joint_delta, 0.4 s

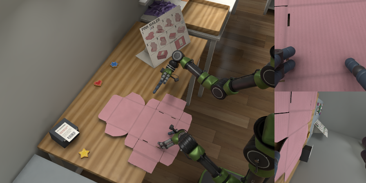R joints 23 31 69 49 -96 -112, 651 -230 894, 8 99 -8, -37 11 92, 126, tips 0 -75 146, 12 74 147, -12 74 147. L joints -17 -12 123 35 -72 79, 495 49 801, 67 -8 -74, -20 -98 -7, 80, tips 0 49 145, 12 -48 147, -12 -48 147. Torso joints 516. Base. Camera 291 892 2156, 27 -61 -75, -91 -41 0

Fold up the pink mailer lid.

R488563310551580429500t500500500i500500500m500500500 L502495497508504498498t500500500i500500500m500504500
